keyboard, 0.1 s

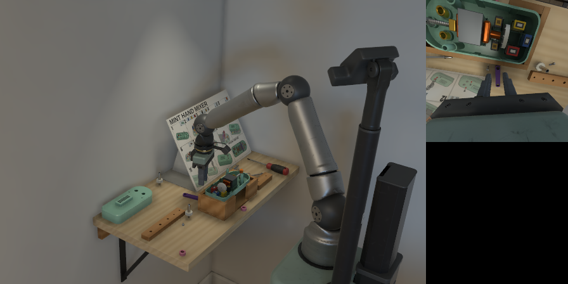R 2 992 1681, 0 100 0, -31 0 -95, 25. Base. Camera 1080, 2 44 90, 100 -4 0

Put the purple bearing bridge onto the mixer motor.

> a1 f12
